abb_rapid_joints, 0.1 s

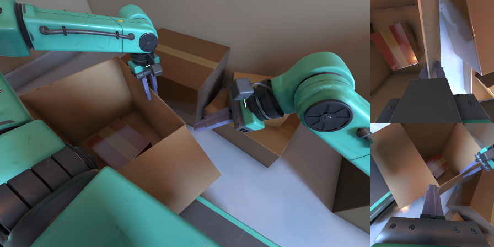R joints 73 28 -64 124 100 -70 142, 321 127 377, -23 66 -71, 80 54 24, 0. L joints -17 114 10 118 107 -72 102, 409 356 287, 1 0 -100, 95 -32 1, 17. Torso joints 79. Head 32 54. Camera 114 39 701, 49 30 -81, 52 -85 0
T_ROB_R: MoveAbsJ [73.1,28.4,-64.3,123.9,99.8,-70.0,142.3], vmax, fine, tool0;
T_ROB_R: g_MoveTo 0.0;
T_ROB_L: MoveAbsJ [-17.1,113.8,10.3,117.7,106.7,-72.2,102.0], vmax, fine, tool0;
T_ROB_L: g_MoveTo 16.8;
Set_torso [78.6];
Set_head [31.6,54.4];

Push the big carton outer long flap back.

T_ROB_R: MoveAbsJ [73.1,28.2,-64.4,123.9,99.6,-69.9,142.5], vmax, fine, tool0;
T_ROB_L: MoveAbsJ [-14.8,112.0,7.4,114.0,106.3,-74.7,98.9], vmax, fine, tool0;
T_ROB_L: g_MoveTo 0.0;
